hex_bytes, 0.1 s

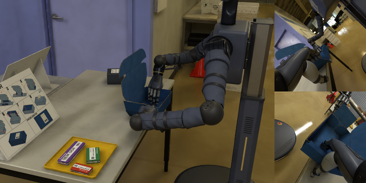R 127 789 1764, 1 99 11, -26 10 -96, 95, tips 15 -8 124, 21 102 125, 4 102 125, -13 102 122, -28 101 104. L 72 745 1405, 6 78 62, -37 60 -71, 67, tips 15 -3 124, 21 -85 125, 4 -85 125, -13 -85 122, -27 -88 109. Base. Camera 1572, 0 39 92, 100 -1 0

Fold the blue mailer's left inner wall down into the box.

80080080080080080008780080080080080080080080080080080080080080080078375780F8418B389478980D75D7F4800857800800828800800800800800800800800800800
